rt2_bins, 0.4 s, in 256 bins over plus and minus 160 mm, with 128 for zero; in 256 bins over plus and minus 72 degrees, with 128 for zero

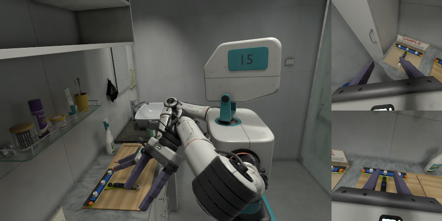R 605 -106 156, 90 -4 -43, -4 -100 0, 50. L 379 307 344, 55 45 -70, 64 -77 0, 95. Base. Camera 207 768 765, 13 -94 -33, -99 -12 -7

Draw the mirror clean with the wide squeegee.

0 135 129 85 128 128 128 156 128 128 128 128 128 128 65 128 128 128
